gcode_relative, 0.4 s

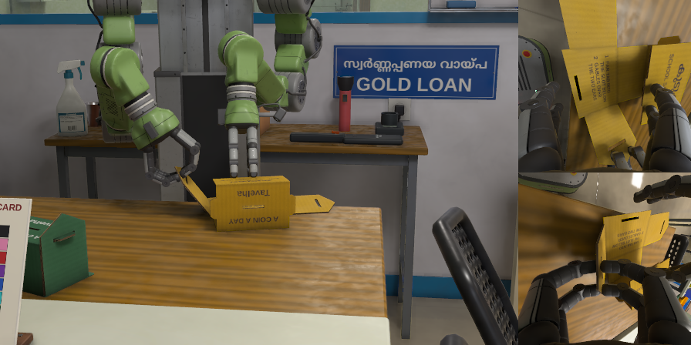R 480 -11 76, 4 52 -86, -3 86 51, 0, tips 18 -13 129, 18 2 128, -18 2 127, -18 -13 128. L 440 98 72, 34 1 -94, 94 3 34, 126, tips 19 74 147, 18 -74 146, -18 -74 147, -18 75 147. Base. Camera 1882 119 442, -97 1 -25, 1 100 -1

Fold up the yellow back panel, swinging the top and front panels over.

T1 G91 G1 X1.4 Y-0.8 Z-1.4 A-0.7 B-2.4 C-2.7 S0.0
T2 G91 G1 X30.2 Y9.4 Z25.1 A0.3 B-7.6 C-1.1 S126.1
T2 M100 (thumb) -1.1 0.5 -0.2
